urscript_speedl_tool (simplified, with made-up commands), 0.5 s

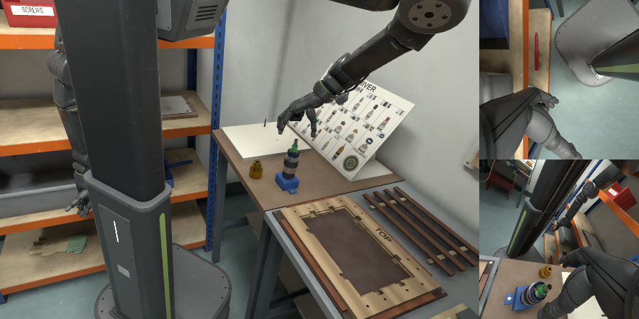R 198 385 748, 5 100 -3, -98 5 21, 79, tips 12 -5 104, 20 85 105, 6 87 106, -8 34 55, -18 33 50. L -480 750 744, -36 58 -73, -12 -81 -58, 81, tips 13 10 103, 18 -89 104, 3 -90 105, -11 -90 102, -24 -88 86. Base. Camera 1375, 5 55 83, 100 -9 0

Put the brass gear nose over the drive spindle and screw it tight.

right: speedl(in_tool([-0.022, 0.141, 0.057, 0.30, -0.07, -0.31]), a=5)
right: rq_move(63)
right: set_thumb([0.000, 0.003, -0.001])
right: set_index([0.000, -0.008, 0.000])
right: set_middle([0.000, -0.010, 0.000])
right: set_ring([0.000, 0.000, 0.000])
right: set_little([0.000, 0.000, 0.000])
left: speedl(in_tool([0.000, 0.000, 0.000, 0.00, 0.00, 0.00]), a=5)
left: rq_move(0)
left: set_thumb([0.000, 0.000, 0.000])
left: set_index([0.000, 0.000, 0.000])
left: set_middle([0.000, 0.000, 0.000])
left: set_ring([0.000, 0.000, 0.000])
left: set_little([0.000, 0.000, 0.000])
set_base([0.000, 0.000, 0.000])
